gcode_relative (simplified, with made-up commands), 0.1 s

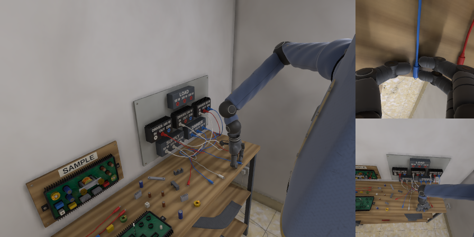R 519 -436 5, -3 -22 -98, 20 -96 21, 13, tips 0 -18 157, 15 17 160, -15 17 160. Base. Camera 113 538 750, 60 -70 -40, -77 -63 -6

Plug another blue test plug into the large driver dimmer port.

G91 G1 X0.0 Y0.0 Z0.0 A0.0 B0.0 C0.0 S11.9
M100 (thumb) 0.0 1.4 0.2
M100 (index) 0.0 -2.0 0.2
M100 (middle) 0.0 -2.0 -0.1
